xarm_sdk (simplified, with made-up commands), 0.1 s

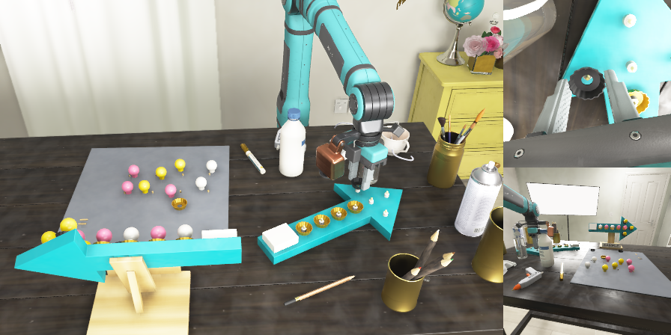R 542 298 61, 0 0 -100, 64 77 0, 38. Camera 1551 369 834, -75 -27 -60, -33 94 0
arm.set_servo_cartesian([541.9, 297.9, 60.6, 179.9, -0.1, 140.5])
arm.set_gripper_position(293)

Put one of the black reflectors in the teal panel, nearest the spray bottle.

arm.set_servo_cartesian([541.9, 297.7, 51.3, 179.9, -0.1, 140.5])
arm.set_gripper_position(263)
